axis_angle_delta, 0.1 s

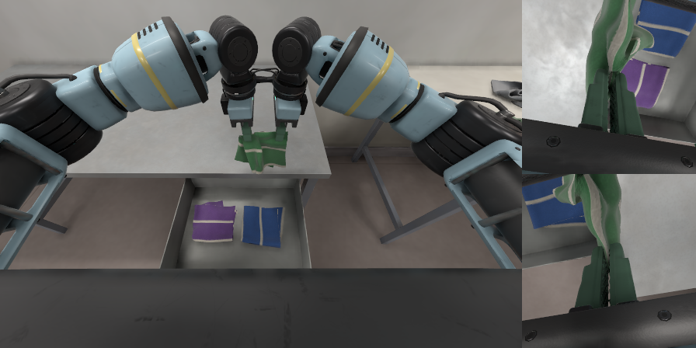R 548 -50 967, -1 7 -100, 100 0 -1, 4. L 546 35 970, 0 -7 -100, -100 1 0, 5. Base. Head 0 55. Camera 183 0 1307, 57 0 -82, 0 -100 0

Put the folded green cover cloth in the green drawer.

right position: -1.3 0.1 0.0; rotation: 0.00 -1.00 0.03 1.0; gripper: 0.6
left position: -1.3 0.1 0.0; rotation: 0.00 -1.00 -0.01 1.0; gripper: 0.6
base: 0.0 0.0 0.0
head: 0.1 0.0
